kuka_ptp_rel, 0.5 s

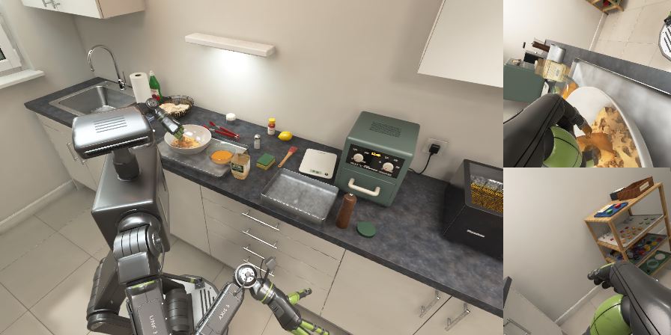R joints 9 60 -20 128 -8 -89 152, 485 -419 111, 90 -4 -43, -4 -100 0, 96, tips 15 -12 123, 21 106 124, 4 106 126, -13 107 121, -27 101 104. L joints 97 134 -94 92 128 -79 -115, 151 613 87, 38 20 -90, -48 87 -1, 11, tips 15 -28 124, 15 -64 126, 7 -44 65, -10 -42 58, -22 -41 53. Torso joints 445. Base. Camera 222 -700 911, 19 75 -63, 97 -24 1

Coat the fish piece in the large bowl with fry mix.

R: PTP_REL {A1 -0.05, A2 0.03, A3 0.03, A4 0.03, A5 0.01, A6 0.00, A7 0.03}
L: PTP_REL {A1 -12.24, A2 -12.17, A3 8.44, A4 -10.39, A5 2.03, A6 -13.47, A7 13.69}
L: GRIP(0.0)
L: SET_thumb({thumb_x -0.2, thumb_y -1.2, thumb_z -0.5})
L: SET_index({index_x 0.7, index_y 1.0, index_z -0.2})
L: SET_middle({middle_x 0.0, middle_y 0.1, middle_z 1.4})
L: SET_ring({ring_x 0.0, ring_y 1.1, ring_z 2.0})
L: SET_little({little_x 0.3, little_y 0.2, little_z 1.4})
